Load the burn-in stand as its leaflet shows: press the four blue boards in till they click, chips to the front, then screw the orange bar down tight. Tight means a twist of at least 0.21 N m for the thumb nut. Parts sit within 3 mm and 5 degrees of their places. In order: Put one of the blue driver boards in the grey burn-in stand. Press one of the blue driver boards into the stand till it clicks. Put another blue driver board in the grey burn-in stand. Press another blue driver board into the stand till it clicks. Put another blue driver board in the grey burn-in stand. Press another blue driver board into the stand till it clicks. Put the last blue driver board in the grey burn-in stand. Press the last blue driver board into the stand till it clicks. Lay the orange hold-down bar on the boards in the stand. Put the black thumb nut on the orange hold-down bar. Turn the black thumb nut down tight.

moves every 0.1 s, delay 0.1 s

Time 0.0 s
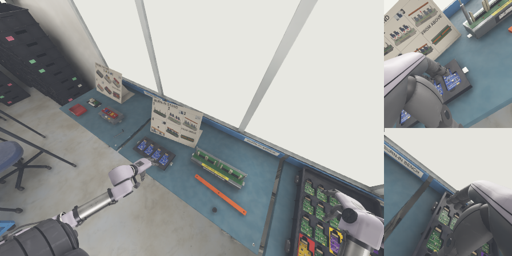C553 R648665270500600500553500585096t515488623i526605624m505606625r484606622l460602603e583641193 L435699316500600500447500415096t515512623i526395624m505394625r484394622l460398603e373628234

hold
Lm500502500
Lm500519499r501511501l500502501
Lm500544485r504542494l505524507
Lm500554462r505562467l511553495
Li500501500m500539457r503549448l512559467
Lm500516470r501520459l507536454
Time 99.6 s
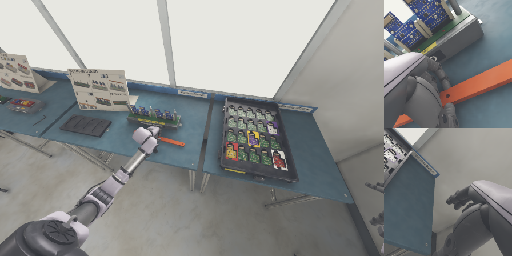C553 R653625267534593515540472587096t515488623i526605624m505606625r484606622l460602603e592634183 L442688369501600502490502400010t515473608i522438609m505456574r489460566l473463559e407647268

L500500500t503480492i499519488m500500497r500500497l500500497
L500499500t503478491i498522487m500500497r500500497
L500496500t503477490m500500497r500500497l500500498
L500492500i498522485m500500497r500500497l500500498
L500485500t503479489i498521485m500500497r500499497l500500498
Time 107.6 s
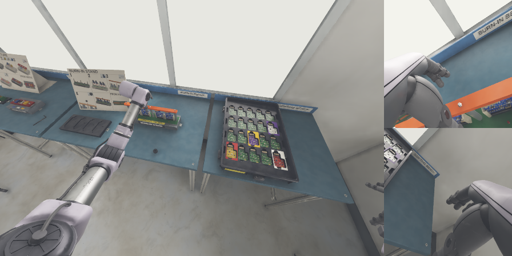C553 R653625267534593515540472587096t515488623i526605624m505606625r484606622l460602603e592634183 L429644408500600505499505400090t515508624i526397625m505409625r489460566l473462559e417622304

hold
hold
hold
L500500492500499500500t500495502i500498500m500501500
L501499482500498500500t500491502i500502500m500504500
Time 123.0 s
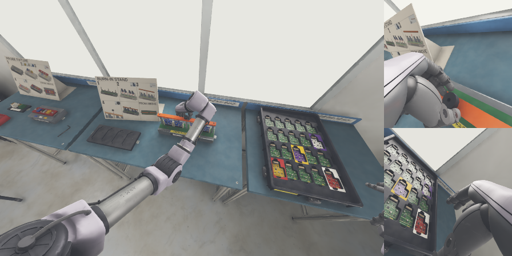C553 R653624267534593515540472587096t515488623i526605624m505606625r484606622l460602603e592634183 L491646382501600500577499436030t515476624i523430626m505430625r489460566l473462559e477625294

L499499500499461501500
L499500500500467501500
L499499499500472501500
L500498500500484500500
L500499500500494500500
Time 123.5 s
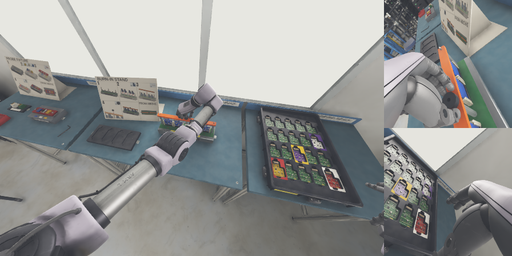C553 R653624267534593515540472587096t515488623i526605624m505606625r484606622l460602603e592634183 L491646382500600500600500495030t515476624i523430626m505430625r489460566l473462559e484600305

hold
hold
Lt500498500i500505499m500503500
L500500499500501500500t500495500i499507499m500505500
L500500499500502500500m500505500
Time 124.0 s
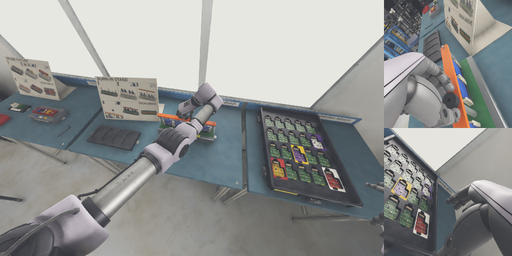C553 R653624267534593515540472587096t515488623i526605624m505606625r484606622l460602603e592634183 L491646382500600500600500497027t515475624i522433625m505432625r489460566l473462559e484596306

L501500499500505500500t500499500m500505500
L501501500499514500500t501487496i500506498m500505497r500500499l500500499
L501501500499525500500t503474491i499512496m500511495r500500497l500500497
L501501499500538500500i499512496
L500500499501549499500t503473490i499514495m500512495r500500497l500500498
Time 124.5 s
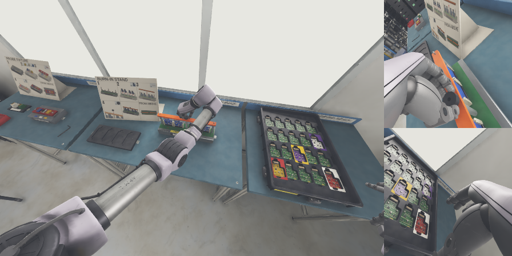C553 R653624267534593515540472587096t515488623i526605624m505606625r484606622l460602603e592634183 L491646382500600499596500471019t515470624i522436625m505436625r489460564l473462557e483607302

L500500499500556499500t503471489i499516495m500514494r500500497l500500498
L500500500500559500500t503473489i499515495m500513494l500500498
L500500500501559500500t502475490i499514495m500512495r500500497l500500498
L500500500501559500500t502477492i499513496m500510496l500499498
L500500500500559500500t502479492i499512496r500499497l500499498
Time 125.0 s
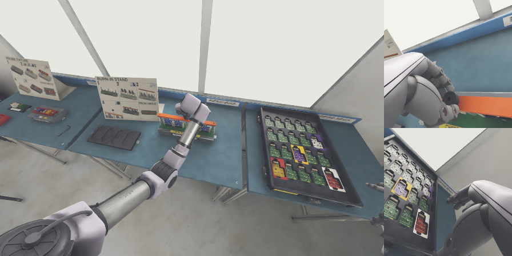C553 R653624267533593515540472587096t515488623i526605624m505606625r484606622l460602603e592634183 L491646381500600500528500404019t515470624i522436625m505436625r489460559l473462554e472631290

L500500500500560499500t502480493m500509496l500499498
L500500500500560499500t501481493i499511496l500499498
L500500500499559499500i499510497r500499499
L500500500499560499500m500508497l500499499
L499500500499559499500t502480493m500509496r500499499
